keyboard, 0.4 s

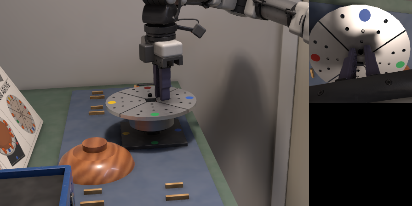R 8 336 969, 0 100 -1, 42 -1 -91, 15. Camera 446, -1 35 94, 100 3 0

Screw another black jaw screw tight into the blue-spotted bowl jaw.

> q11 x15
